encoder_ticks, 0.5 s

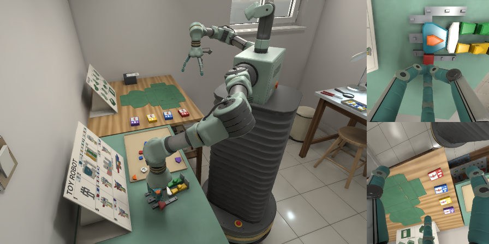R joints 102 29 -82 108 -118 124 128, 441 -102 310, 0 0 -100, 0 100 0, 142, tips 0 -82 147, 71 41 147, -71 41 147. L joints 71 114 -104 100 -106 67 -118, 144 658 65, 0 1 -100, 10 -100 -1, 0, tips 0 4 146, 4 -5 147, -6 -4 146. Torso joints 393. Base. Camera -230 1049 748, 47 -70 -54, -83 -55 -1
3212,2379,1114,3274,700,3457,3500,142,0,-82,147,71,41,147,-71,41,147,2852,3344,865,3185,842,2813,701,0,0,4,146,4,-5,147,-6,-4,146,393,0,0,2048

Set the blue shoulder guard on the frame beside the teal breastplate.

3212,2379,1114,3274,700,3458,3500,142,0,-82,147,71,41,147,-71,41,147,2852,3348,876,3189,839,2829,694,31,0,-15,133,-21,11,125,19,10,126,393,0,0,2048
